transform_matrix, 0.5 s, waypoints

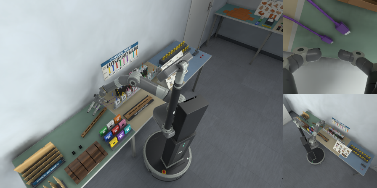R 611 592 40, 22 43 -87, -75 65 13, 31, tips 0 -28 158, 30 125 157, 0 26 160, -30 125 157. Base. Camera -527 623 1442, 58 -29 -76, -45 -89 0
matrix: -0.623 -0.752 0.217 0.611 -0.628 0.646 0.434 0.592 -0.466 0.134 -0.874 0.040; gripper: 0.031; thumb: 0.000 -0.028 0.158; index: 0.030 0.125 0.157; middle: 0.000 0.026 0.160; ring: -0.030 0.125 0.157
base: 0.000 0.000 0.000

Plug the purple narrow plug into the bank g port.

matrix: -0.610 -0.764 0.211 0.612 -0.639 0.632 0.439 0.589 -0.468 0.134 -0.873 0.006; gripper: 0.032; index: 0.030 0.126 0.157; middle: 0.000 0.025 0.160
